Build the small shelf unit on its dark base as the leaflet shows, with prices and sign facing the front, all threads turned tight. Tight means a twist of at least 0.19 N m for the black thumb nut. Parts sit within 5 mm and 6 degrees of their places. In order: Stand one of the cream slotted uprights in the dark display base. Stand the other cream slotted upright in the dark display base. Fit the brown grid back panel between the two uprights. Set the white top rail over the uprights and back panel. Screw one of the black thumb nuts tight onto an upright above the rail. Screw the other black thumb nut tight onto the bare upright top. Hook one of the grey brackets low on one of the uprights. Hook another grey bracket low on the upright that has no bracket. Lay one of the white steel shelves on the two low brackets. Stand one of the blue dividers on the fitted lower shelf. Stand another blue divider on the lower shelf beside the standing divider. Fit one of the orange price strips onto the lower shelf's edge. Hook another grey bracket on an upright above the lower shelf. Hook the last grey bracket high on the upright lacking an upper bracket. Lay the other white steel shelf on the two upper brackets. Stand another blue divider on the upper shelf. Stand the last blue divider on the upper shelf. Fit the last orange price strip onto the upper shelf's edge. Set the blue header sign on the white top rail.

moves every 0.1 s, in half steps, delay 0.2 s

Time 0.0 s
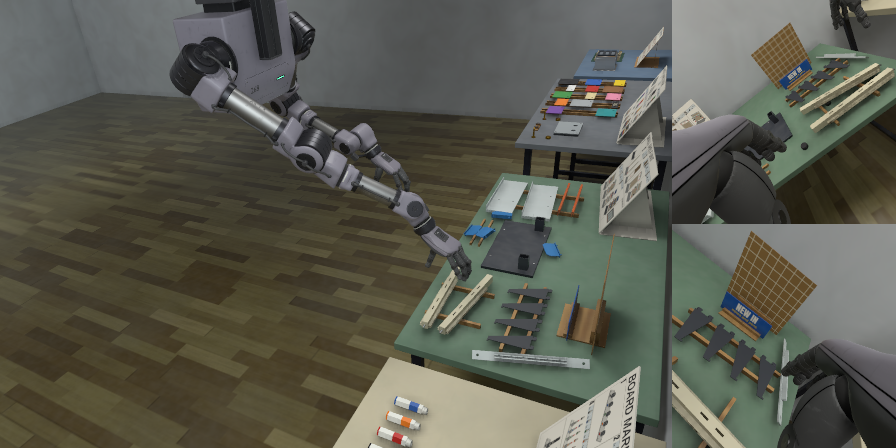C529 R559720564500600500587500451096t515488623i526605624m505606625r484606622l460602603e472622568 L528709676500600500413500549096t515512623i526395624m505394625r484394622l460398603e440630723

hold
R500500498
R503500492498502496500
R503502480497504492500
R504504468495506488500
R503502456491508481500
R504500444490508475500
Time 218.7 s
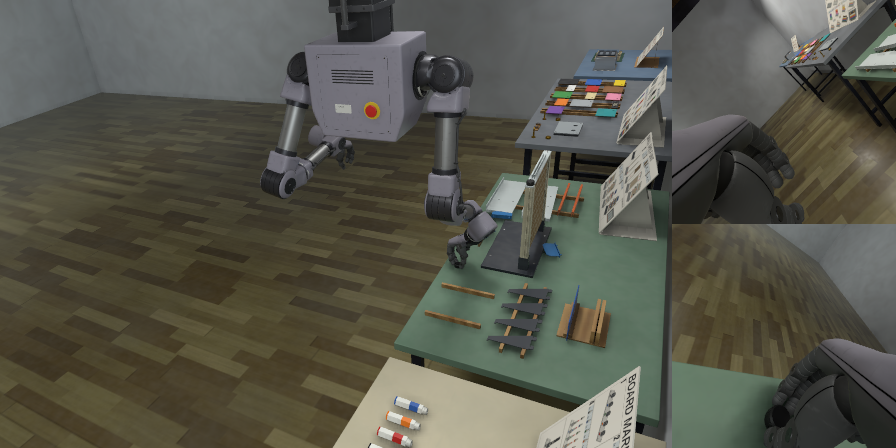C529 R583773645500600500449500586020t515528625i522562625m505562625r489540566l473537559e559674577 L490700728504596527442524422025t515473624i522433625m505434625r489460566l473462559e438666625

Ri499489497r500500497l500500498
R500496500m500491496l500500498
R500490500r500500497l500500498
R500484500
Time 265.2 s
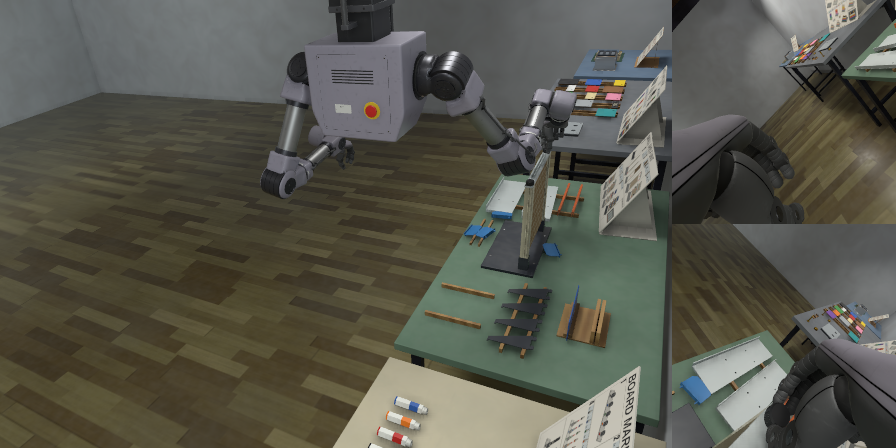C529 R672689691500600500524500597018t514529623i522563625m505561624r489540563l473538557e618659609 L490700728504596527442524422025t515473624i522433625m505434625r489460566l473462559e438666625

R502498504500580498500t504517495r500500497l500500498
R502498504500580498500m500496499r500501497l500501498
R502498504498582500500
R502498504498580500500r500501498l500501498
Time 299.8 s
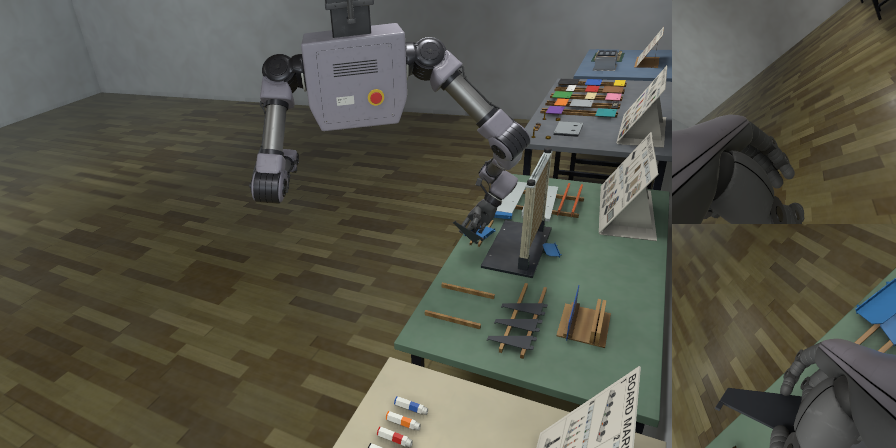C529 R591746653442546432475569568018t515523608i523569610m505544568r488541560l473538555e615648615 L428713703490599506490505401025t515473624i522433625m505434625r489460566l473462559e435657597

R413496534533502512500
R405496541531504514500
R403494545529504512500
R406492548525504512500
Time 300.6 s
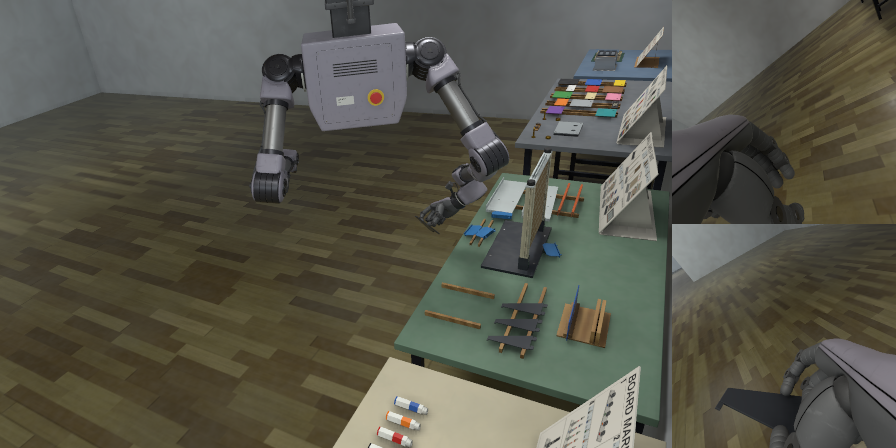C529 R556744670431559459470528591018t515523608i523569610m505544568r488541560l473538555e596656607 L428713703490599506490505401025t515473624i522433625m505434625r489460566l473462559e435657597

R492498503502502502500
hold
hold
Rt501504499i500495499
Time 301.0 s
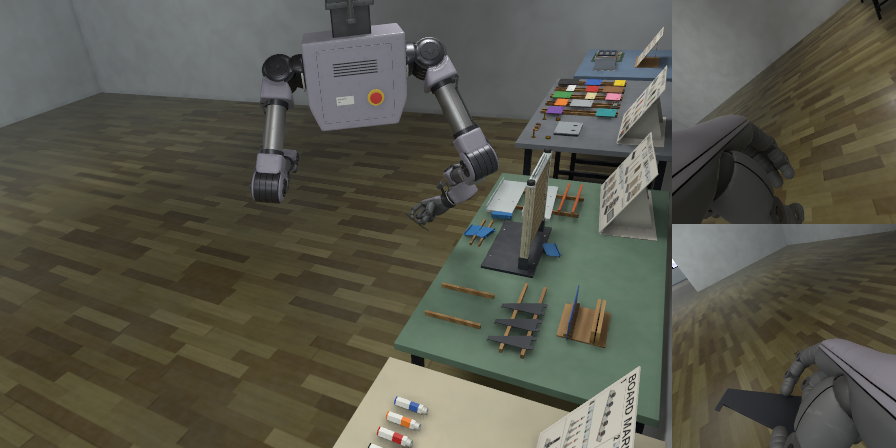C529 R549743674429560463470523593018t515523608i523569610m505544568r488541560l473538555e590658607 L428713703490599506490505401025t515473624i522433625m505434625r489460566l473462559e435657597

B500500497
B499499493
B499498488
B499497484
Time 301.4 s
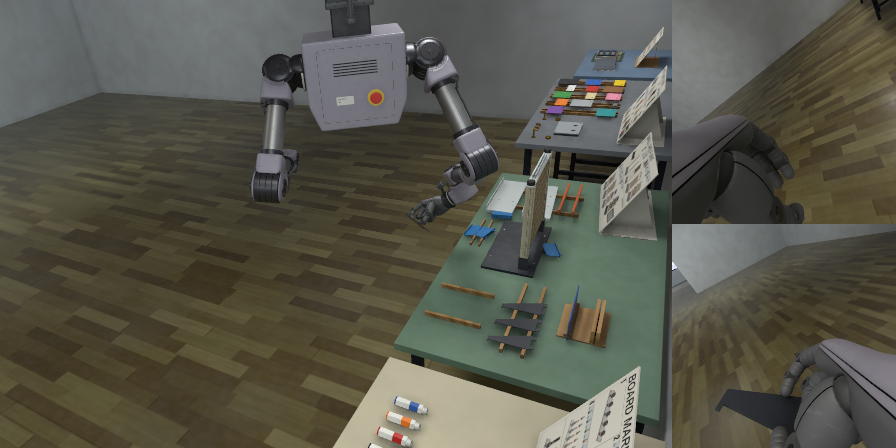C529 R550743674429560463471523593018t515523608i523568610m505544568r488541560l473538555e591658607 L428713704490599506489505401025t515473624i522433625m505434625r489460566l473462559e435657597

B499497479
B498496474
B498496469
B497495464
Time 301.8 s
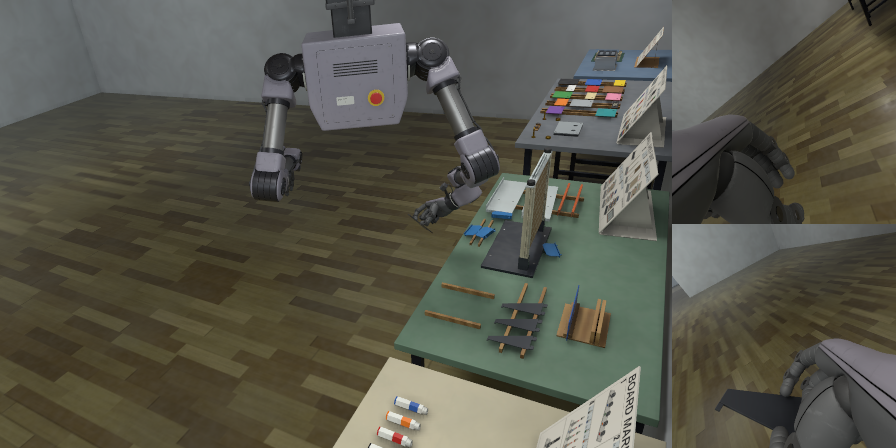C529 R553743671427560467476523594018t515523608i523568610m505544568r488541560l473538555e590658602 L433713707490599506484505401025t515473624i522433625m505434625r489460566l473462559e434657600

B497494460
B497494456
B497493451
B496493448
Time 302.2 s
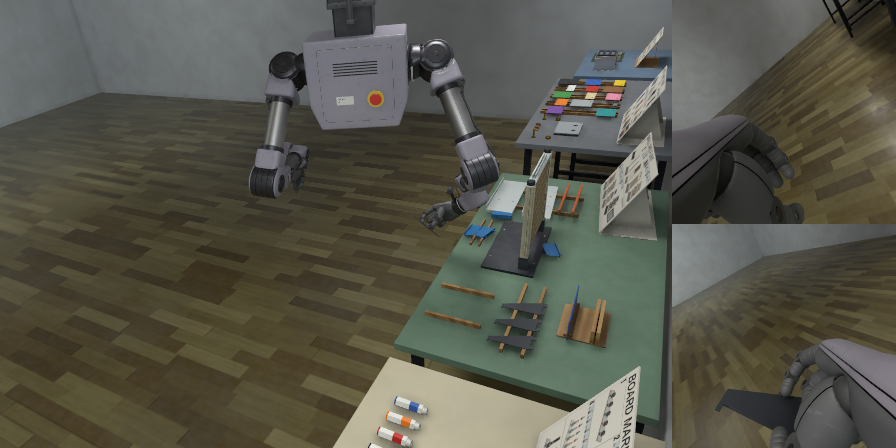C529 R558743664424560475486523596018t515523608i523568610m505544568r488541560l473538555e588658593 L443713714491599507473504404025t515473624i522433625m505434625r489460566l473462559e433657606

B496492443
B495492440
B495491435
B495490432
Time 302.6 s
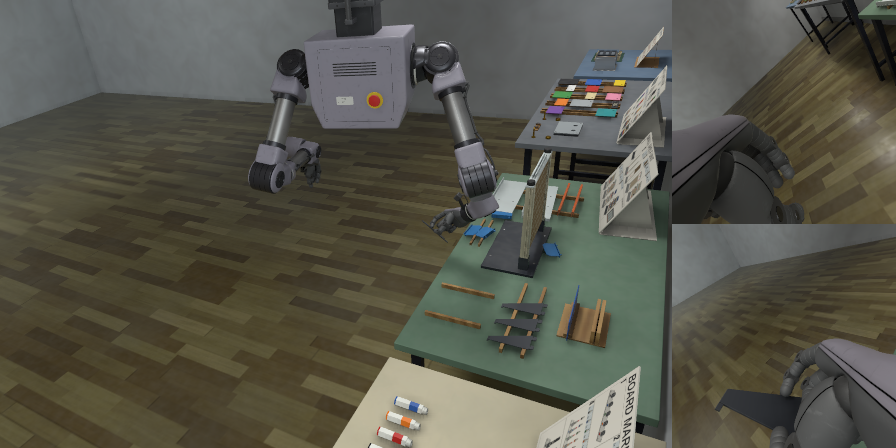C529 R564743654421560487502523597018t515523608i523568610m505544568r488541560l473538555e583658579 L458713721492599508459504409025t515473624i522433625m505434625r489460566l473462559e431657616

B495490430
B495490427
B494490425
R500500500 B494489422
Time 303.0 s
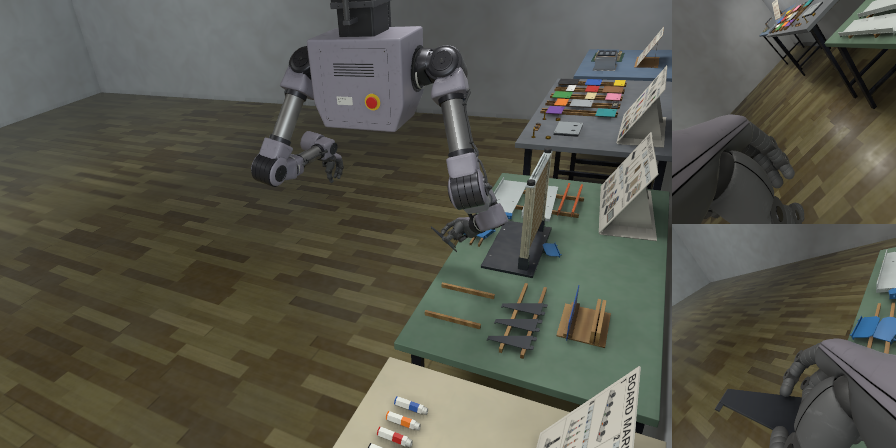C529 R570743639420560504522523595018t515523608i523568610m505544568r488541560l473538555e573658563 L480713727494599510441505419025t515473624i522433625m505434625r489460566l473462559e432657629

B494489420
B494489418
B494488417
B493488414
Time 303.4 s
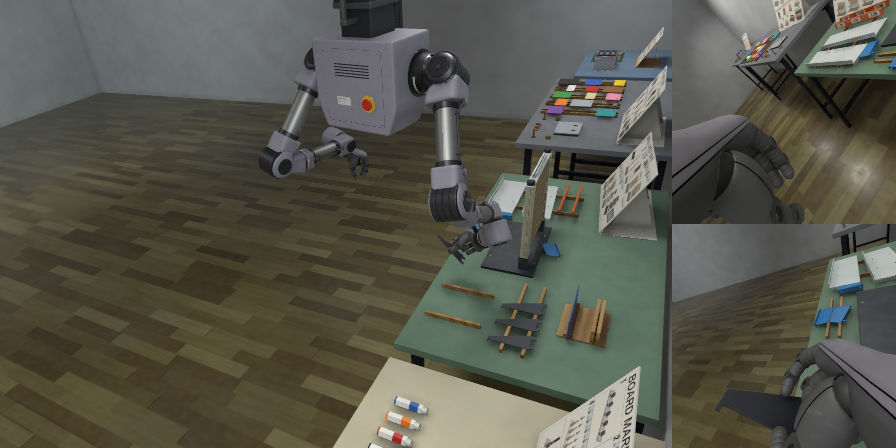C529 R572743622423560522543523587018t515523608i523568610m505544568r488541560l473538555e558658547 L505713727496599511424504435025t515473624i522433625m505434625r489460566l473462559e436657644

B493488412
B493488411
B493488411
B493488412
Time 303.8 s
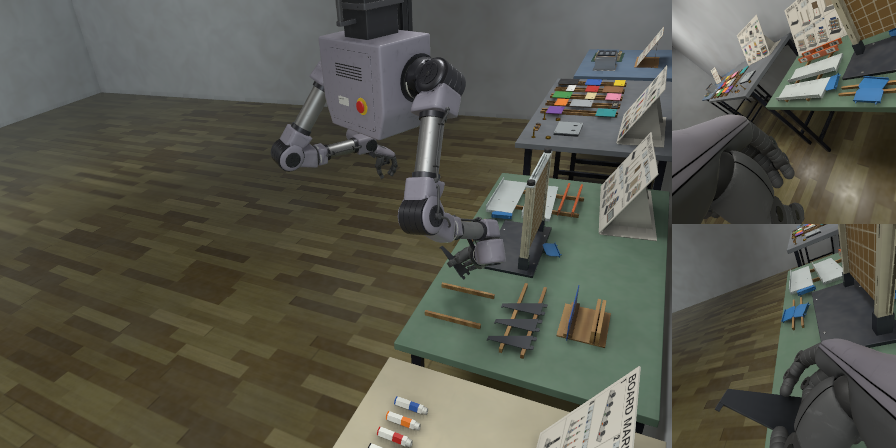C529 R570743602431560541564523574018t515523608i523568610m505544568r488541560l473538555e538658534 L532713722499599512410504457025t515473624i522433625m505434625r489460566l473462559e444657658

B493488411
B493487410
B494488412
B494488412
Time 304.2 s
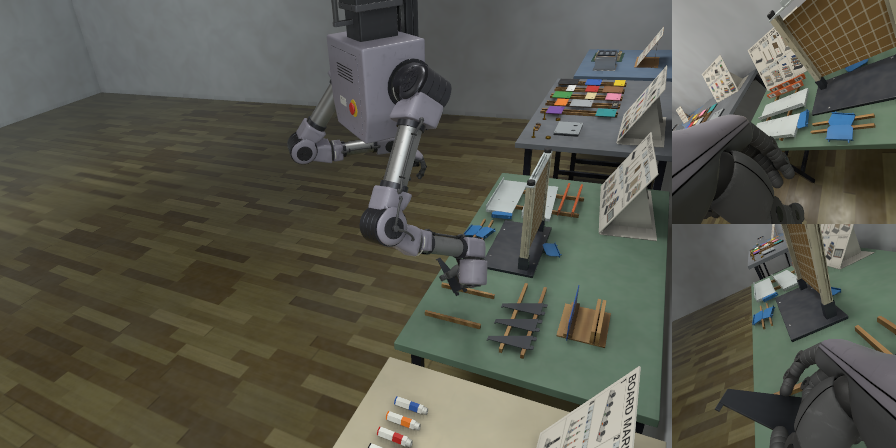C529 R563743584444560558581523554018t515523608i523568610m505544568r488541560l473538555e513658526 L558713709502599511402504482025t515473624i522433625m505434625r489460566l473462559e456657671

B493488414
B493488415
B493488415
B494489418
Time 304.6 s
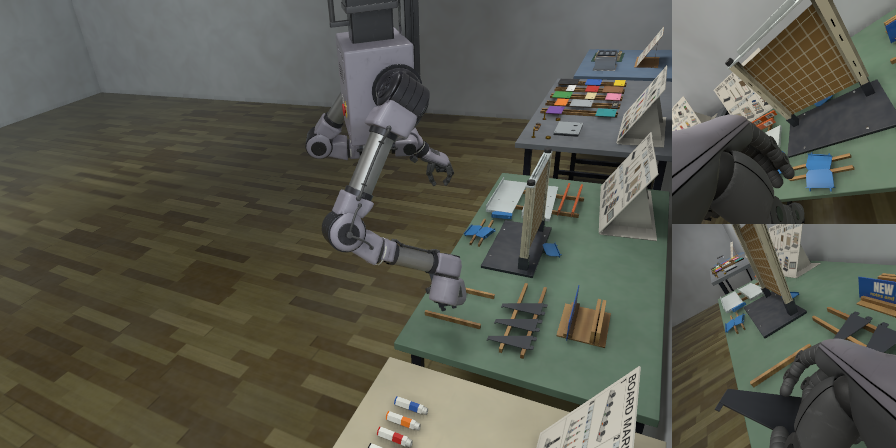C529 R552743568461560570592523532018t515523608i523568610m505544568r488541560l473538555e489658525 L579713690505599511400504508025t515473624i522433625m505434625r489460566l473462559e470657679

B494489420
B494490423
B495490426
B495490428
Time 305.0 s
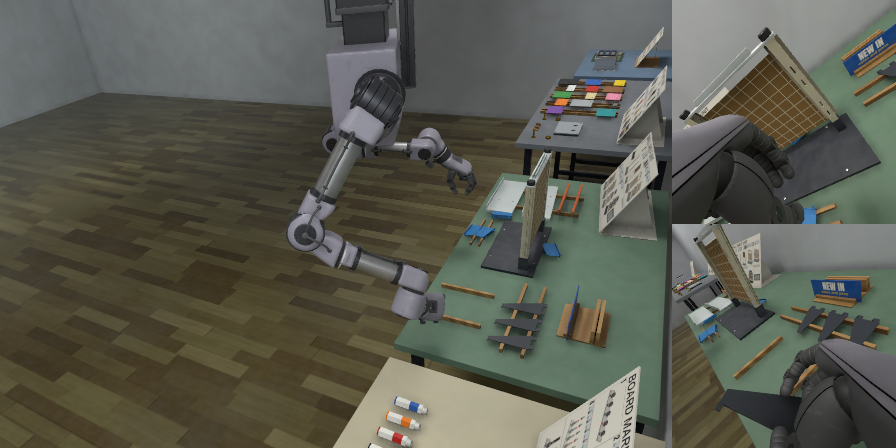C529 R538743556479560578597523509018t515523608i523568610m505544568r488541560l473538555e466658529 L593713668508599509405504531025t515473624i522433625m505434625r489460566l473462559e486657684

B495490431
B495490433
B495491437
B496492442
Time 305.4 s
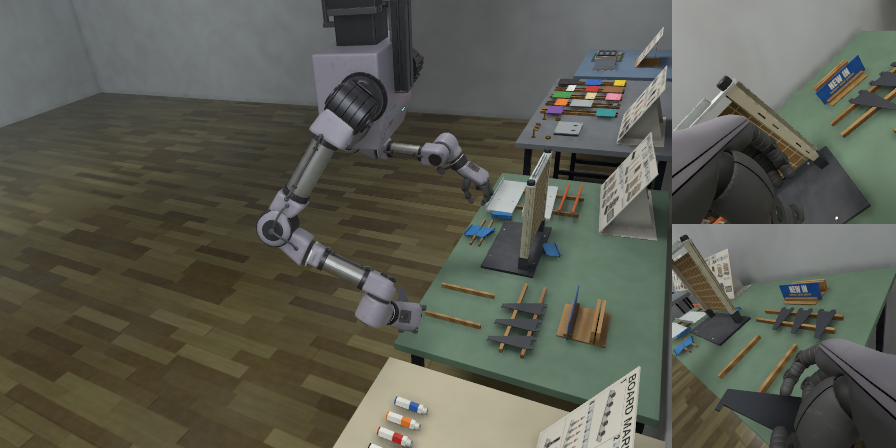C529 R523743549496560580597523488018t515523608i523568610m505544568r488541560l473538555e447658538 L601713647509599507414504551025t515473624i522433625m505434625r489460566l473462559e500657685

B496493446
B496493449
B497493453
B497494457
